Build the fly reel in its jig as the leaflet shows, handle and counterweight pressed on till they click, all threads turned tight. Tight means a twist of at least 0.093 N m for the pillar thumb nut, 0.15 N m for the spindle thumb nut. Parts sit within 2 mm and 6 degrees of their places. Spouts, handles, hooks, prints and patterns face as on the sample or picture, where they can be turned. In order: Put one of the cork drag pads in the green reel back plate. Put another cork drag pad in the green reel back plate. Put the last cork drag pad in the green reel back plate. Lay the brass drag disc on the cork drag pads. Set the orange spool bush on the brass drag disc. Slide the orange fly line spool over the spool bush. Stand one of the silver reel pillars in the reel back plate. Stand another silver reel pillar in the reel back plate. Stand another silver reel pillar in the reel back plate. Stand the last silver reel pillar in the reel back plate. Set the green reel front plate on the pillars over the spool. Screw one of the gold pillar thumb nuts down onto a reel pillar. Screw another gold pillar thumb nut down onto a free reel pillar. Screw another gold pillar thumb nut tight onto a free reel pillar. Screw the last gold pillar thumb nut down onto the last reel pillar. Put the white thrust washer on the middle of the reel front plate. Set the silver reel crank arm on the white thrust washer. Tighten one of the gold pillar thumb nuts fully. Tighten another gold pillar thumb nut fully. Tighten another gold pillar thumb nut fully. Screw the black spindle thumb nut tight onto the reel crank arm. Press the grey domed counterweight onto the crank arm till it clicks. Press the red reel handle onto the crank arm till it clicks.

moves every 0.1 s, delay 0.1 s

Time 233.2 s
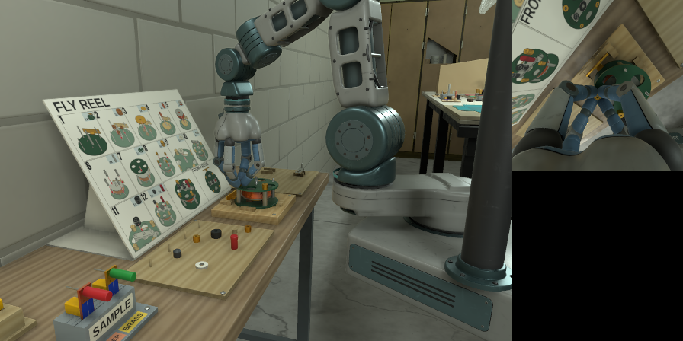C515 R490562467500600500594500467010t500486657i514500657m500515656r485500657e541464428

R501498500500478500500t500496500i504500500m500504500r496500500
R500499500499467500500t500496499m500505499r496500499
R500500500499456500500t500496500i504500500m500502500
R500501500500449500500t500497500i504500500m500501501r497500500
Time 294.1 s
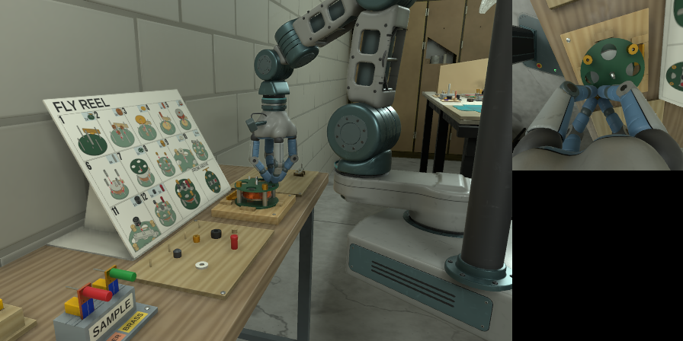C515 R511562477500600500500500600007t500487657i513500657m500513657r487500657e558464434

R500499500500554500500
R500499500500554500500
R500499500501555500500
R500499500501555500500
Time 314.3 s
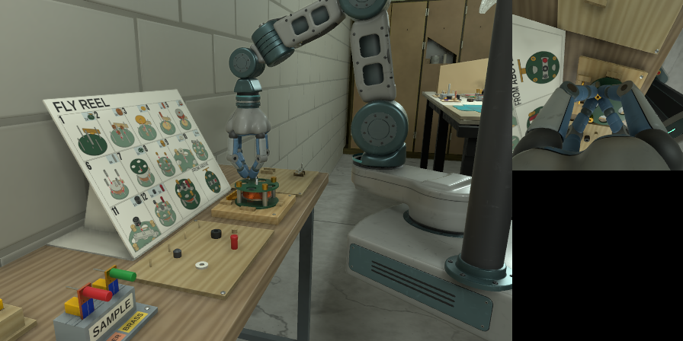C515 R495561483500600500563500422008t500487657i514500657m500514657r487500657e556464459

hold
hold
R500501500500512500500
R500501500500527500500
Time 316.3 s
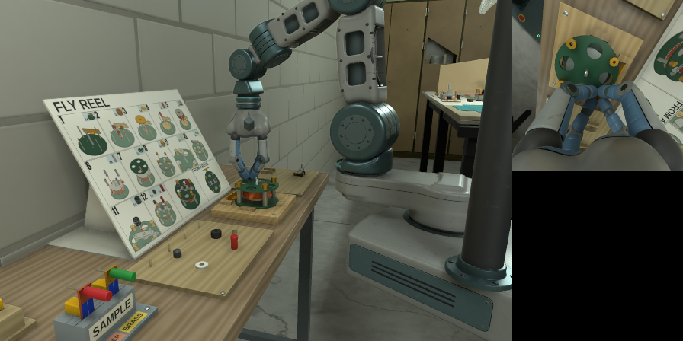C515 R496562483500600500443500582008t500487657i514500657m500514657r487500657e548464445

R500500501500557500500i490500495r510500495
R500501501500557500500
R500501501500556500500
R500500501500556500500
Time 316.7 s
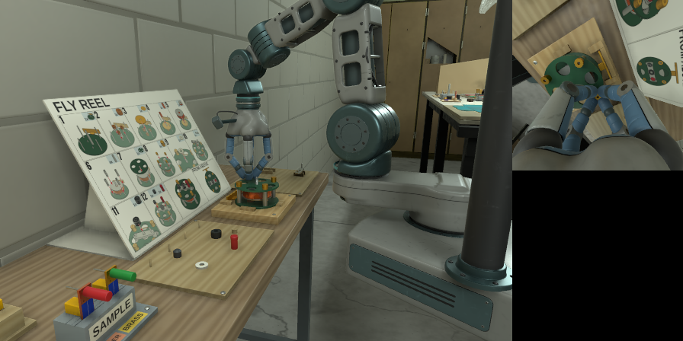C515 R495562483500600500522500598008t500487657i514500657m500514657r487500657e545464442

R500500500500556500500
R500501500500556500500
R500501500500556500500
R500500500501556500500
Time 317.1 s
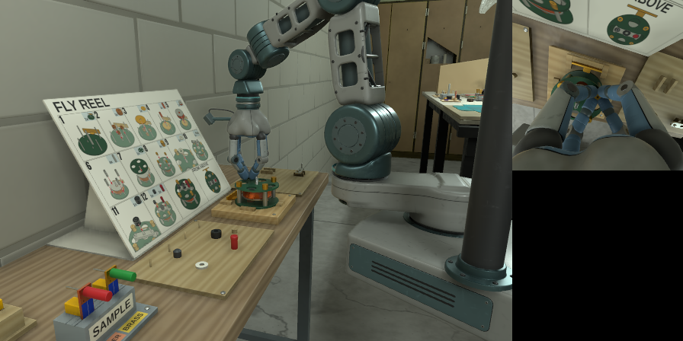C515 R495562483500600499587500550008t500487657i514500657m500514657r487500657e543464439

R501500500501556500500
R501501500500555500500
R500501500500549500500
R500500500500539500500
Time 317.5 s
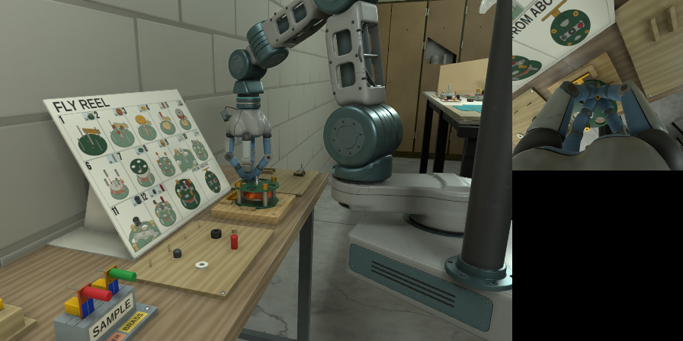C515 R495562483500600500597500475008t500487657i514500657m500514657r487500657e541465437

R501500500500522500500
hold
R500500500500501500500
hold
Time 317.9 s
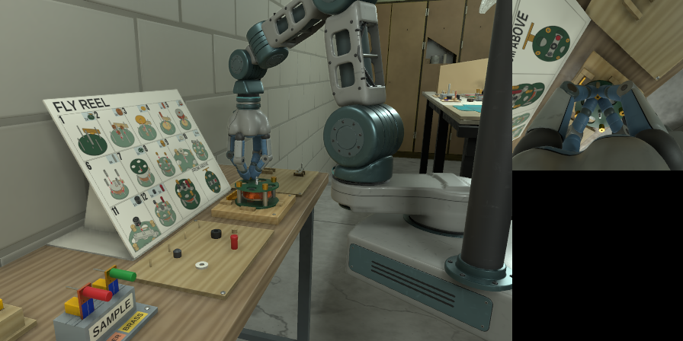C515 R495562483500600500590500456008t500487657i514500657m500514657r487500657e541465436

hold
R501500500500496500500t500506497i492500496m500491495r508500496
R501500500500491500500t500502499i497500499m500497499r503500499
R500500500500483500500t500499500i501500500m500501500r499500500
R500500500500473500500t500497500i503500500m500503500r497500500
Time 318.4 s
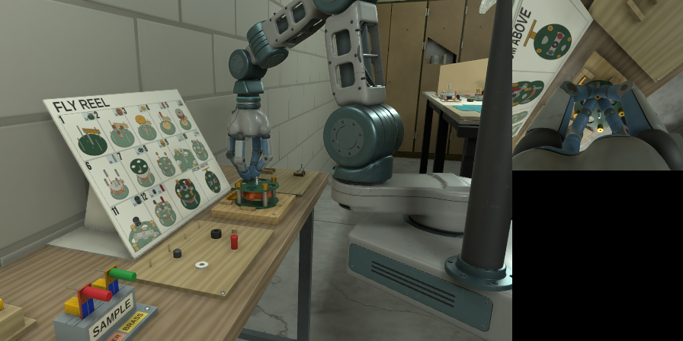C515 R495562483500600500593500464009t500486657i514500657m500514657r486500657e541465437

R500500500500461500500t500495500i505500500m500505500r495500500
R500500500500452500500t500492500i507500500m500507500r492500500
R500500500500448500500t500494500i505500500m500505500r495500500
R501500501500446500500t500497500
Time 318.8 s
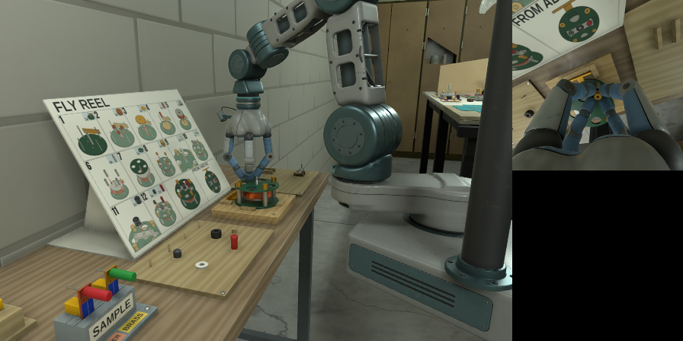C515 R495562483500600500597500523021t500480657i520500657m500520657r480500657e542464438

R500500501500446500500
R500500500500447500500e502500503
R500500500500447500500
R500500499500446500500
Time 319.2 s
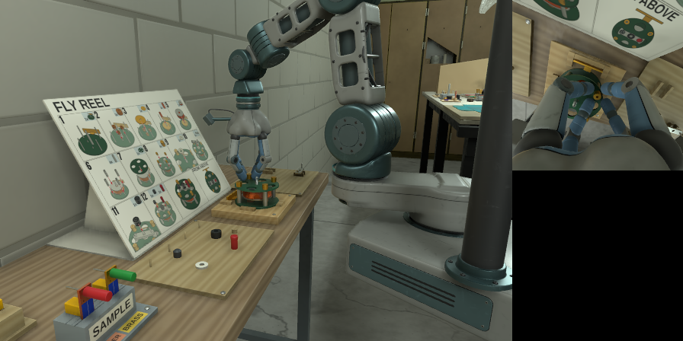C515 R496562483500600500553500585024t500478657i521500657m500521657r479500657e544464440

R501500500500446500500
R500500501500446500500
R500500500500447500500
R500500500499447500500
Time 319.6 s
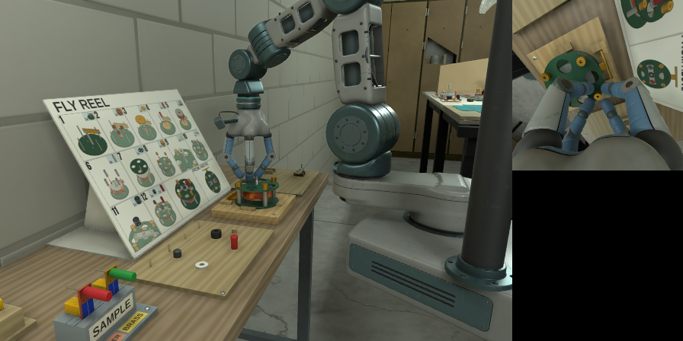C515 R495562483500600501476499597024t500478657i521500657m500521657r479500657e547464443

R500500500499446500500
R500500501500446500500
R500500500500447500500
R500500500500447500500
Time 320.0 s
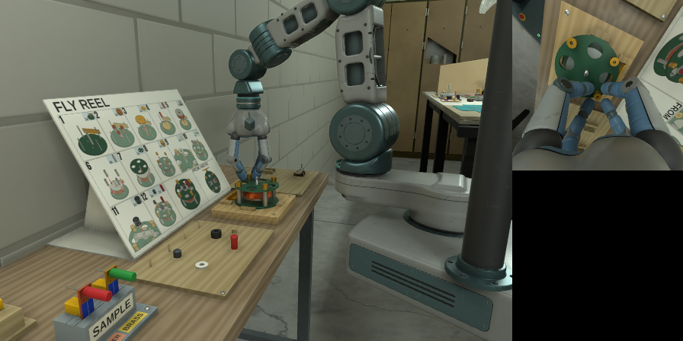C515 R495562483500600500415500552024t500478657i521500657m500521657r479500657e549464447

R500500500500447500500
R501500500500446500500
R501500500500446500500
R500500501500447500500
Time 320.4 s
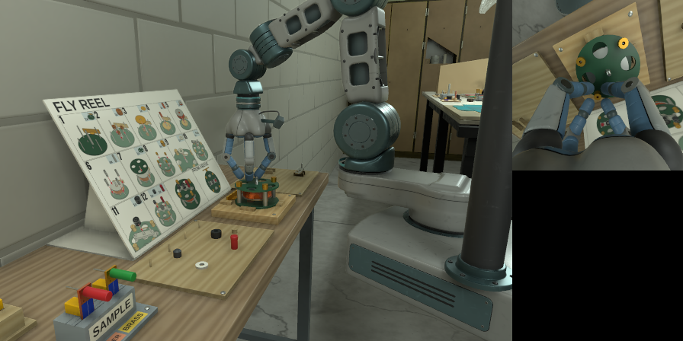C515 R496562483500600500403500476024t500478657i521500657m500521657r479500657e551464451

R500500500500447500500
R500500500500446500500
R500500500500446500500
R500500500500447500500
